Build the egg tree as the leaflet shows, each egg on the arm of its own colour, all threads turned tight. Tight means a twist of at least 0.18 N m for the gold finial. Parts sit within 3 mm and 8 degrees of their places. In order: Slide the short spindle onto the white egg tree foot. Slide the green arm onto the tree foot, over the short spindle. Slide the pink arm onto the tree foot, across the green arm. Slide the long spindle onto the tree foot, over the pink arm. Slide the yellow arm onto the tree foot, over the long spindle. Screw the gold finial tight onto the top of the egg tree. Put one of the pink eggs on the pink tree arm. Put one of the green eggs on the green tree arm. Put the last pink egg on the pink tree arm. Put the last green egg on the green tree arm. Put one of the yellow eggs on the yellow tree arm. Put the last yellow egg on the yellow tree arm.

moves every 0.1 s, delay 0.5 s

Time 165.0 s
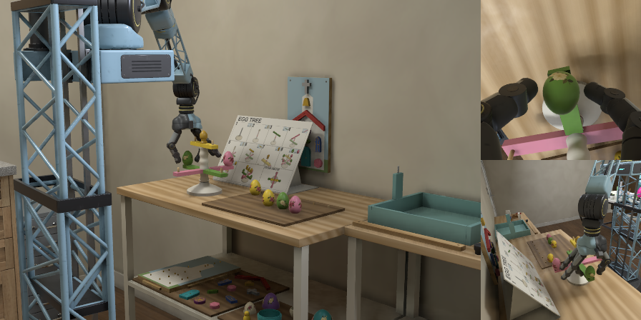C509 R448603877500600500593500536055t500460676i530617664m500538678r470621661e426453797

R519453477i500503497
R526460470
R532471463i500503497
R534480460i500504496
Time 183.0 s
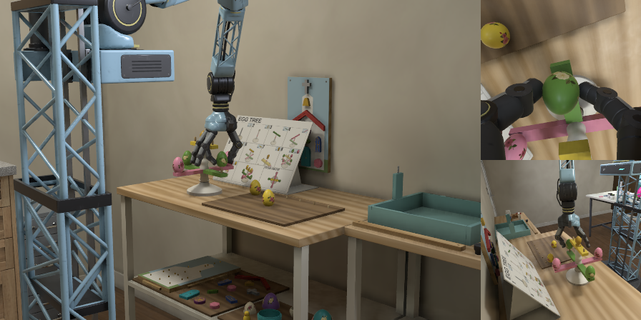C509 R482598832500600501406500465038t500468676i530601673m500529678r470600673e494434765

R500507500t500503499i500503498m500495498r500503498
Ri500505497m500495499r500505497
Ri500506497r500506497
Rt500504499i500503498m500493498r500503498
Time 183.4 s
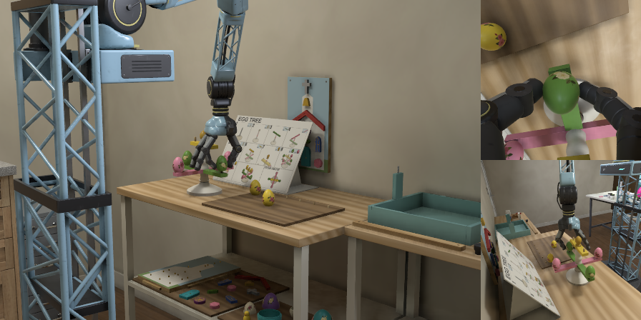C509 R482601832500600500407500464038t500468676i530601673m500529678r470601673e494437766

Ri500499501r500499501
Rm500494499
Rt500501500i500499500m500498500r500499500
R500499500t500499500i500501499m500501500r500501499
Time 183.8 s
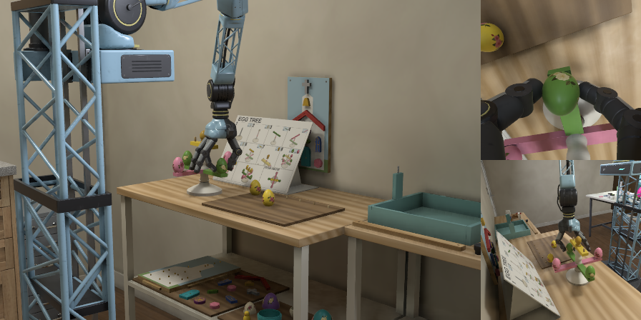C509 R482604832500600500407500464038t500468675i530605671m500529678r470605671e494439767

Rm500501500
R500499500t500499500m500501500
Rt500499500m500501500
R500498500t500496500m500503500
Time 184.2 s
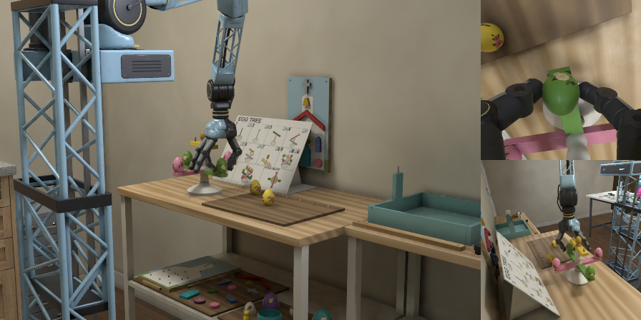C509 R482604832500600500407500464038t500468675i530605671m500529678r470605671e494439767

Rt500493500i500507496m500507500r500507496
Rt500493500i500511493r500511493
Rt500496500i500514490r500514490
Rt500498500i500511491r500511491
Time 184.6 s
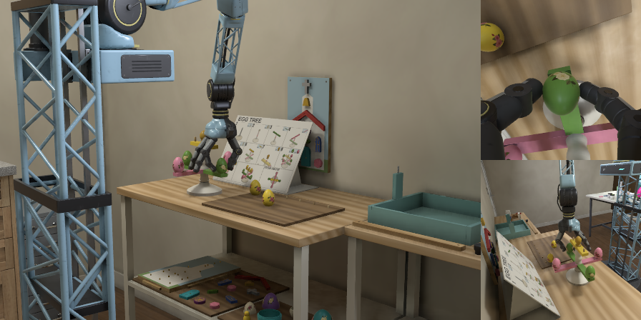C509 R482603832500600500407500464041t500467676i530606670m500531678r470606670e494438767

R500499499i500508493r500508493
R500491499i500505496r500505496
R501482499
R506474495500501500500
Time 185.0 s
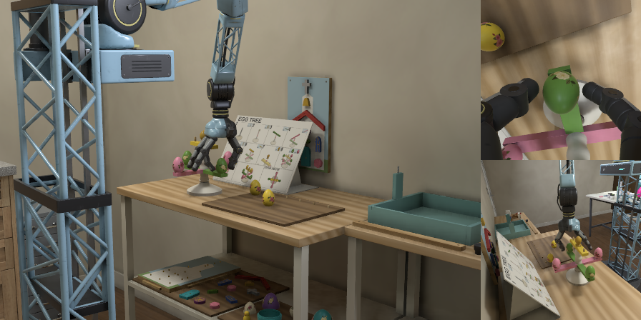C509 R482603832500600500407500464053t500461676i530614666m500537678r470614666e494438767

R512473487499503500500
R523484475499505501500
R533497466500506501500
R538508461500507500500
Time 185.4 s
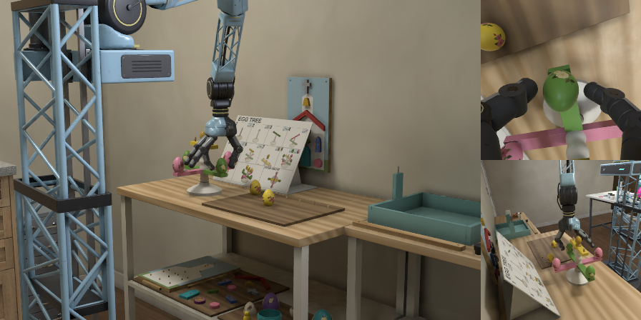C509 R482601832500600501407500464054t500460676i530624657m500538678r470624657e494437767

R538510462500507500500
R536512463500506500500e523504477
R537514462500506500500
R537517462500507500500
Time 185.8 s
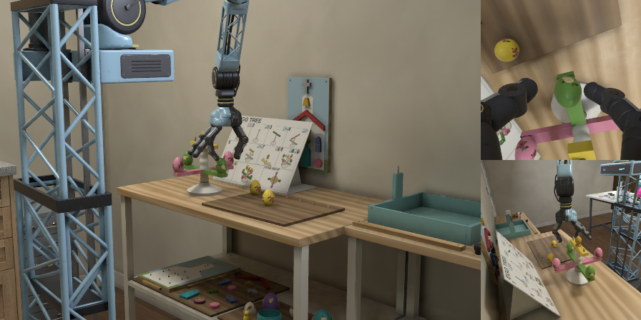C509 R489593825500600500405500469054t500460676i530624657m500538678r470624657e496428761

R536518463499507500500
R532519466499506500500
R528520471500505500500
R520519479500504500500
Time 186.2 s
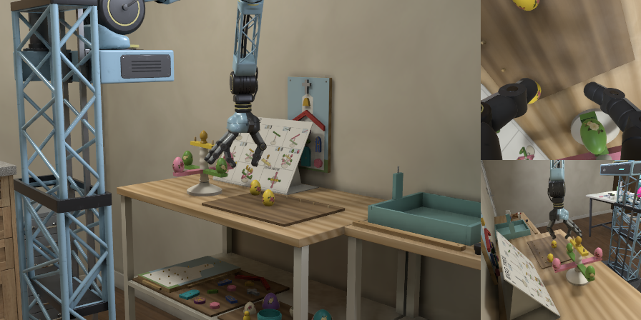C509 R506598808500600500402500479054t500460676i530624657m500538678r470624657e508428749

R512516488
R504509496
R501503499
hold
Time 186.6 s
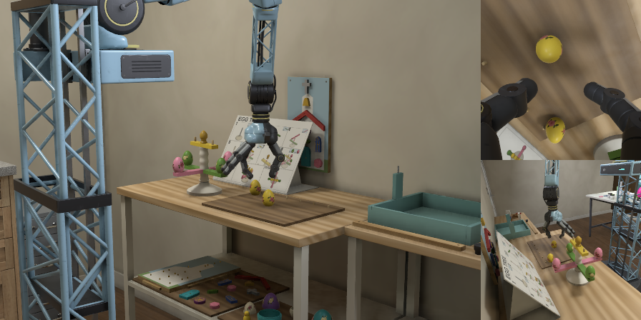C509 R518605795500600500401500487054t500460676i530624657m500538678r470624657e514431743

hold
R500506500
R500514500
R500522499
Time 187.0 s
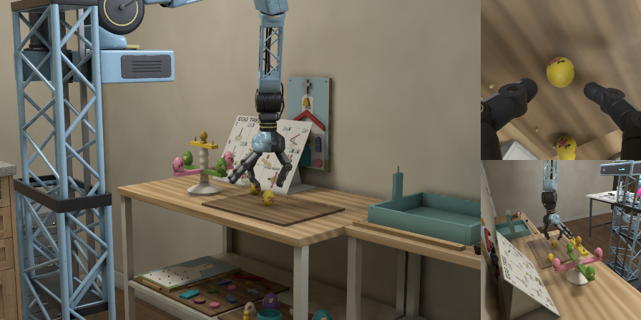C509 R523610791499600500401499489054t500460676i530624657m500538678r470624657e518436740

R501526499
R501524500
R500519500t500501500m500498500
R500512500t500505500m500495500
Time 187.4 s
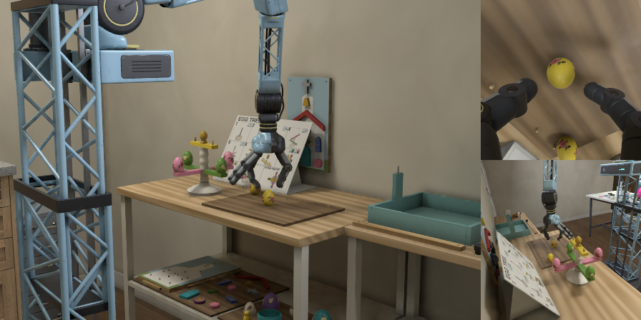C509 R523612790500600500401500489054t500460676i530624657m500538678r470624657e517437741

R499506499
R500502500t500505500m500495500
Rt500505500m500495500
Rt500505500
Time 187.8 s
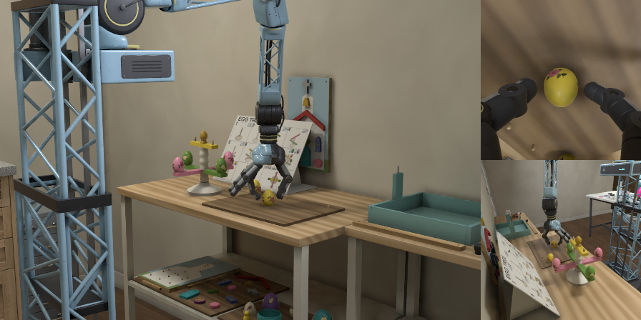C509 R523622790499600500401499489054t500460676i530624657m500538678r470624657e518445743

Rt500504499i500499501m500493498r500499501
R500498500t500508498i500493506m500486496r500493506
R500490500t500508498m500485496
R498480502t500508498i500492506m500487497r500492506
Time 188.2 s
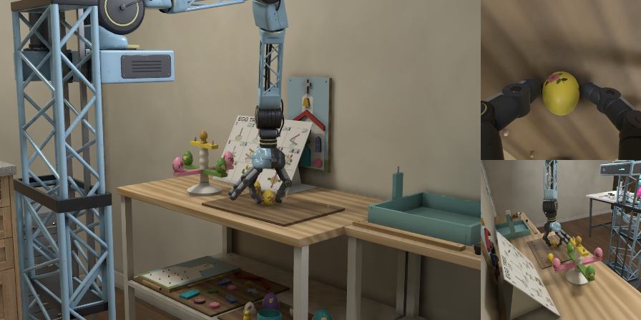C509 R523624790500600500401500489045t500465676i530624657m500533678r470624657e518448745

R493469508i500492506m500489497r500492506
R486463515t500507499i500492506m500491498r500492506
R479460523500499500500t500506499i500492505m500492498r500492505
R474462528i500492505r500492505
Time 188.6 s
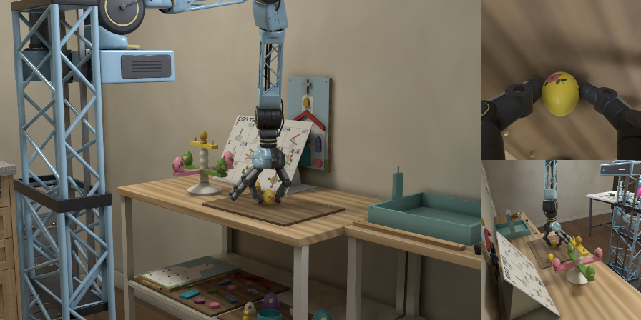C509 R523624790500600500401500489037t500468675i530621660m500528678r470621660e518448745

R472463530500498500500t500505499i500492505m500493498r500492505
R471465531t500504499i500492505m500494498r500492505
R471466532i500495503m500494499r500495503
R470467533500499501500i500499500m500494499r500499500
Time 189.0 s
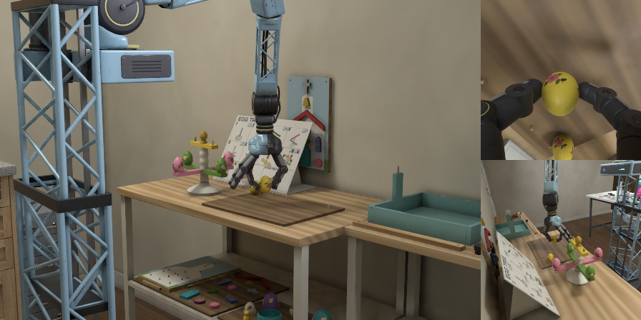C509 R519611795500600500401500489037t500468676i530612667m500528678r470612667e515438744

R470468533500498500500
R469469533500498500500
R468470535500498500500t500503499i500502499r500502499
R468471535i500502499m500495498r500503499
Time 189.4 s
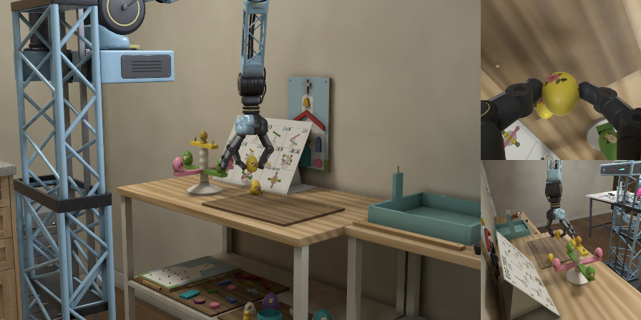C509 R508595807500600500401500487038t500468676i530602673m500529678r470602673e508427748

R468472535500498501500i500503498r500503498
R468474535i500503498r500503498
R469477534500499500500t500504499i500502499m500493499r500501499
R471482531500499500500t500506499i500498501m500491498r500497501
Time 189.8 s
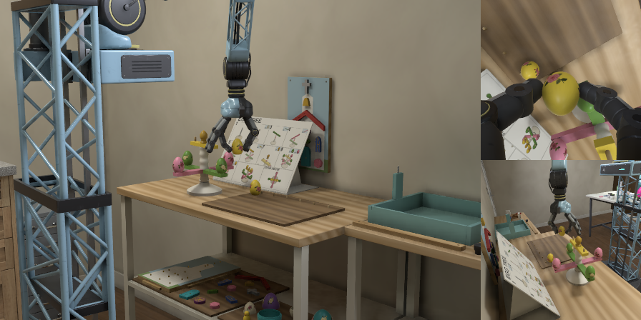C509 R495582821500600500401500485038t500468676i530602673m500529678r470602673e499419752

R477490524500498500500i500494504m500490498r500494503
R486499516i500492504r500492504
R494502507i500493504m500492498
R499501503t500505499i500496502m500493498
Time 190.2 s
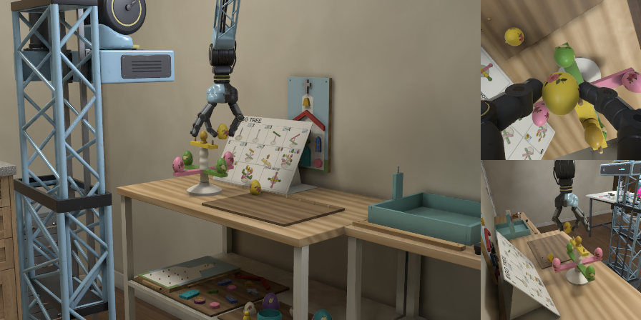C509 R482571836500600500402500483038t500468676i530605671m500529678r470605671e492416757

Rt500504499i500500499m500494499r500501500
Ri500503498r500503499
R500501498i500506497m500495499r500505498
R501506494t500503499i500507497r500505497
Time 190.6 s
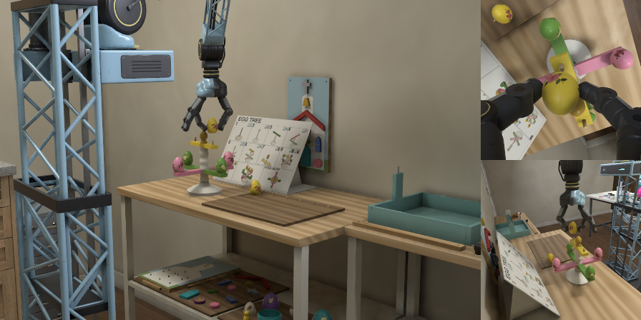C509 R473568845500600500402500481037t500468676i530600674m500529678r470599674e486416763

R502511491i500506497r500505497e506505499
R502515493i500505497m500495499r500505497
R501515497r500505497
R500512499i500503498
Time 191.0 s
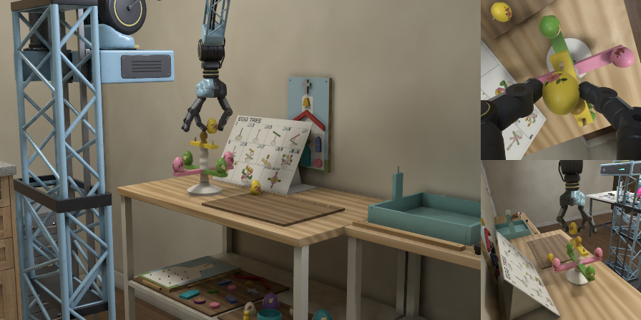C509 R473568845500600500402500481038t500468676i530599674m500529678r470600674e485417763

R500508499
R501507499
R501507500
R500508501
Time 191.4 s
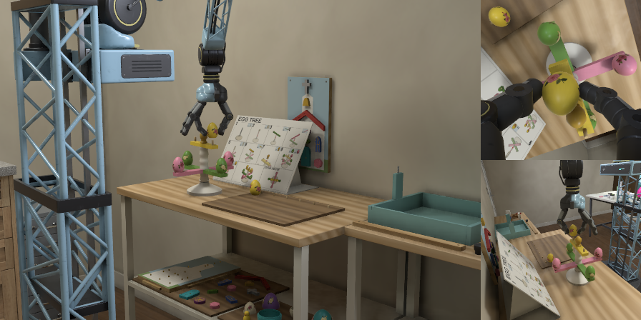C509 R474574842500600500402500481038t500468676i530607670m500529678r470606670e487420764

R500507501
R501505500
hold
hold
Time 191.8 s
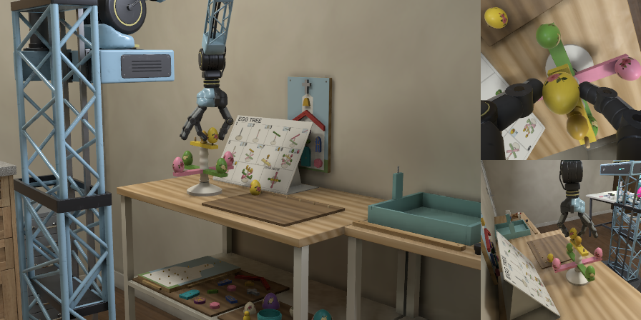C509 R474577842500600500402500481038t500468676i530608669m500529678r470608669e487421765

Ri500499501r500499501
Rt500502500m500496499
R500499500t500501500i500499500m500498500r500499500
Rt500499500i500500499m500501500r500500499
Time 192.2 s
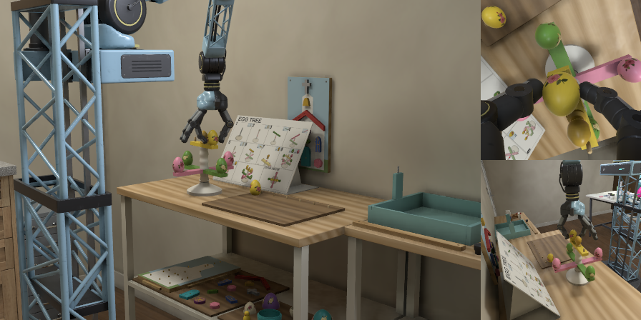C509 R474579842500600500402500481038t500468675i530608669m500529678r470608669e487424766

R500499500i500501499r500501499
Rt500499500m500501500
R500498499t500498500m500501500
Rt500497500m500503500
R500499500t500493500i500505497m500507500r500505497
Ri500510493r500510493
Ri500511492m500504499r500511492
